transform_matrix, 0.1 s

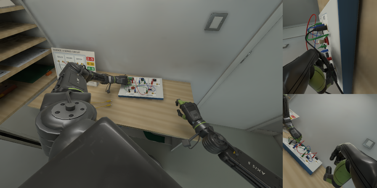R 430 76 178, 40 59 -70, 35 60 72, 9, tips 18 30 106, 18 64 107, 6 43 74, -10 40 66, -21 39 60. L 507 571 45, 82 26 -51, -33 94 -5, 0, tips 13 -36 105, 19 -56 107, 7 -45 63, -10 -43 56, -22 -41 51. Base. Head 40 50. Camera 79 48 639, 49 41 -77, 64 -77 0
right matrix: -0.845 0.350 0.404 0.430 0.534 0.602 0.594 0.076 -0.035 0.718 -0.695 0.178; gripper: 0.009; thumb: 0.018 0.030 0.106; index: 0.018 0.064 0.107; middle: 0.006 0.043 0.074; ring: -0.010 0.040 0.066; little: -0.021 0.039 0.060
left matrix: -0.470 -0.331 0.818 0.507 -0.213 0.942 0.259 0.571 -0.856 -0.052 -0.514 0.045; gripper: 0.000; thumb: 0.013 -0.036 0.105; index: 0.019 -0.056 0.107; middle: 0.007 -0.045 0.063; ring: -0.010 -0.043 0.056; little: -0.022 -0.041 0.051
base: 0.000 0.000 0.000
head: 0.695 0.874

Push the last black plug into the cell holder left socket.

right matrix: -0.845 0.351 0.403 0.431 0.533 0.603 0.593 0.077 -0.035 0.716 -0.697 0.178; index: 0.018 0.065 0.107
left matrix: -0.481 -0.330 0.812 0.504 -0.207 0.943 0.260 0.571 -0.852 -0.043 -0.522 0.033; thumb: 0.020 -0.054 0.095; index: 0.022 -0.039 0.096; little: -0.021 -0.042 0.052
